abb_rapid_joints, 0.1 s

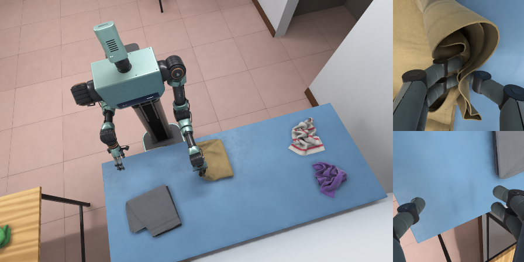R joints -37 -5 142 -5 -80 5, 313 -241 972, 42 -5 -91, 89 -14 42, 85, tips 0 -52 146, 12 51 147, -12 50 147. L joints 13 -5 81 -10 -94 91, 488 230 856, 0 10 -99, 0 -99 -10, 0, tips 0 13 143, 12 -3 146, -12 -4 146. Torso joints 854. Base. Camera 836 131 2301, -39 10 -91, 32 95 -4
T_ROB_R: MoveAbsJ [-37.0,-4.9,142.4,-5.1,-80.1,4.6], vmax, fine, tool0;
T_ROB_R: g_MoveTo 85.3;
T_ROB_R: Set_thumb [0.0,-51.9,145.9];
T_ROB_R: Set_index [11.5,50.5,146.6];
T_ROB_R: Set_middle [-11.5,50.4,146.6];
T_ROB_L: MoveAbsJ [13.0,-4.6,80.7,-10.5,-93.8,90.6], vmax, fine, tool0;
T_ROB_L: g_MoveTo 0.0;
T_ROB_L: Set_thumb [0.0,13.5,142.5];
T_ROB_L: Set_index [11.5,-3.1,146.4];
T_ROB_L: Set_middle [-11.5,-3.8,145.7];
Set_torso [854.5];
Set_base [0.0,0.0,0.0];

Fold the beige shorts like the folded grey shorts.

T_ROB_R: MoveAbsJ [-37.0,-4.9,142.3,-5.0,-80.1,4.6], vmax, fine, tool0;
T_ROB_R: Set_index [11.5,49.9,146.8];
T_ROB_R: Set_middle [-11.5,50.8,146.2];
T_ROB_L: MoveAbsJ [13.2,-4.8,78.9,-10.6,-92.3,90.9], vmax, fine, tool0;
T_ROB_L: Set_thumb [0.0,-7.7,131.8];
T_ROB_L: Set_index [11.5,18.1,134.2];
T_ROB_L: Set_middle [-11.5,15.1,134.7];
Set_base [0.0,0.2,0.0];
